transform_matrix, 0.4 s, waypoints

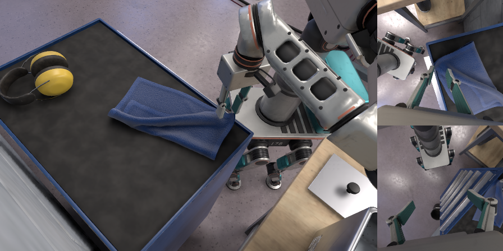R 342 12 1183, 0 0 -100, 0 100 0, 144. L 414 345 1023, 0 0 -100, 94 33 0, 36. Camera 600 776 1596, -11 -54 -83, -99 5 10
right matrix: -1.000 0.000 -0.001 0.342 0.000 1.000 0.000 0.012 0.001 0.000 -1.000 1.183; gripper: 0.144
left matrix: -0.328 0.945 0.001 0.414 0.945 0.328 -0.002 0.345 -0.003 0.000 -1.000 1.023; gripper: 0.036

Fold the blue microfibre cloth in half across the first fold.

left matrix: -0.793 0.609 0.004 0.516 0.609 0.793 0.003 0.324 -0.001 0.004 -1.000 1.051
